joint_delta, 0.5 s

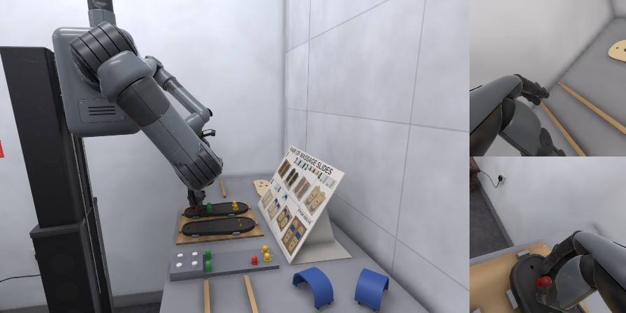R joints 34 11 -82 90 54 -49 -33, 282 186 41, 0 1 -100, -37 93 1, 20, tips 17 28 124, 25 65 124, 6 65 124, -13 40 62. L joints 60 98 -97 127 -141 72 -49, 360 404 173, 0 0 -100, -40 -92 0, 96, tips 17 12 122, 29 -106 124, 6 -107 125, -13 -40 67. Torso joints 817. Base. Camera 174 -812 479, 26 94 -23, 96 -27 -3

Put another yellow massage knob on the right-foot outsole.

R506519510541498480517501t500500500i500500500m500500500r500499504 L500499500500500501500500t500500500i500500500m500500500r500500500 B500500500
